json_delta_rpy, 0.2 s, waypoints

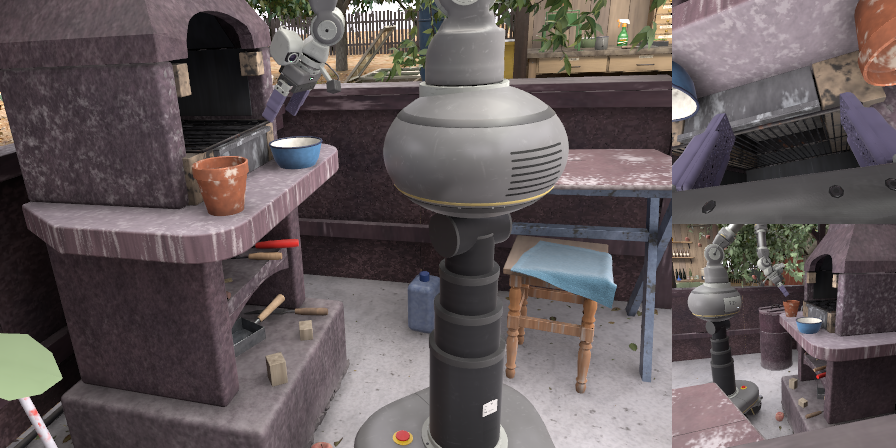R 397 227 729, 45 37 -81, -61 80 2, 94. Camera -798 698 918, 84 -42 -35, -46 -88 -6

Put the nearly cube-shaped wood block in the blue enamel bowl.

{"arm": {"position": {"x": 10.8, "y": -58.4, "z": -104.8}, "rotation": {"roll": 2.0, "pitch": -4.2, "yaw": -5.1}}}
